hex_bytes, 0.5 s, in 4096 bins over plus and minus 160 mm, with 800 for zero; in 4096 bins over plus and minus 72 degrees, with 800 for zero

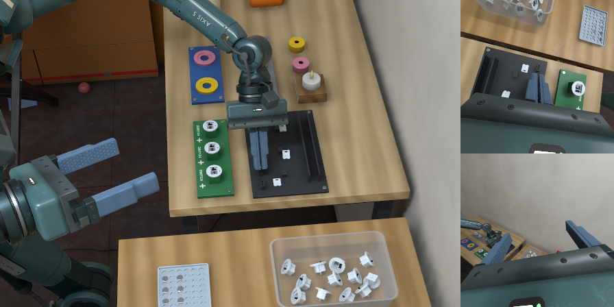R -139 666 578, 86 7 51, 50 -37 -78, 110. L 27 1104 961, 6 82 -57, -100 0 -10, 2. Base. Camera 1946, -2 75 67, 100 3 0

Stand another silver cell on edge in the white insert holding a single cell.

80080080080080080000088A9387599D67965FDFFE800800800
